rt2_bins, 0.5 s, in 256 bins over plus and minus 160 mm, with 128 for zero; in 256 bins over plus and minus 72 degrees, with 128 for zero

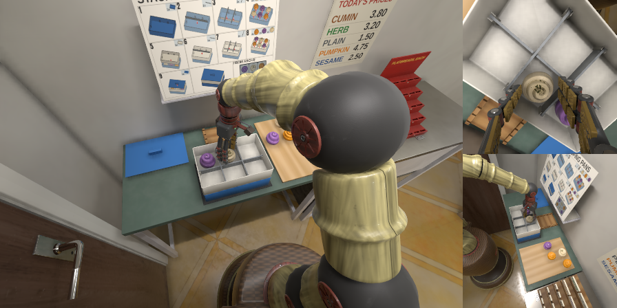R 515 189 117, -6 3 -100, -84 53 7, 69. Base. Camera 48 191 770, 57 -2 -82, -3 -100 0

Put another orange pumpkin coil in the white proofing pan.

0 128 128 148 128 128 128 122 128 128 128
